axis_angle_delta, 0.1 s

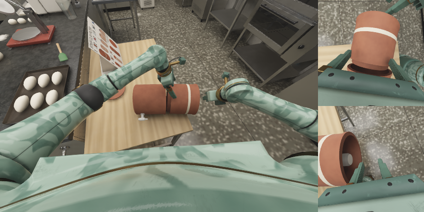R 410 -308 151, 45 -1 -89, 4 -100 3, 41. L 464 -112 193, -5 -43 -90, -99 11 0, 110. Base. Camera 103 -5 649, 48 -3 -88, -7 -100 0

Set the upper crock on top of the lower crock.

right position: 0.4 0.0 -0.2; rotation: 0.98 -0.19 0.00 4.0
left position: 0.0 0.0 0.0
base: 0.0 0.0 0.0
